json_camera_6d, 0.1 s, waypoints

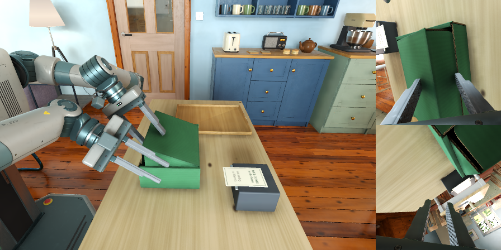R -70 115 509, 85 51 15, 45 -84 31, 32. L -119 38 684, 55 74 40, -84 46 29, 70. Base. Camera 497, 1 -87 -50
{"right": {"position": [-0.070, 0.115, 0.509], "rotation": [-0.286, 0.197, 0.938, 0.447, -0.838, 0.312], "gripper": 0.032}, "left": {"position": [-0.119, 0.038, 0.684], "rotation": [-0.032, 0.495, -0.868, -0.836, 0.462, 0.294], "gripper": 0.070}, "base": [0.000, 0.000, 0.000]}

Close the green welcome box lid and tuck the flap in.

{"right": {"position": [-0.070, 0.115, 0.508], "rotation": [-0.286, 0.196, 0.938, 0.448, -0.838, 0.312], "gripper": 0.032}, "left": {"position": [-0.128, 0.043, 0.687], "rotation": [-0.037, 0.493, -0.869, -0.972, 0.184, 0.145], "gripper": 0.070}, "base": [0.000, 0.000, 0.000]}
